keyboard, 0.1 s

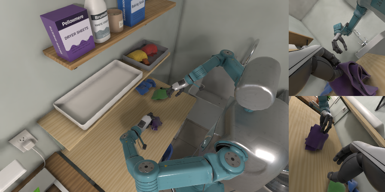R 215 774 694, -17 98 5, -96 -16 -24, 35, tips 15 22 124, 21 72 126, 4 72 126. L 69 827 534, 42 68 61, -39 74 -55, 2, tips 15 -40 123, 23 -56 125, 4 -58 126. Base. Camera 1787, 2 75 66, 100 -3 0

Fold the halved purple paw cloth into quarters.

L> a4 f5 s6 x2
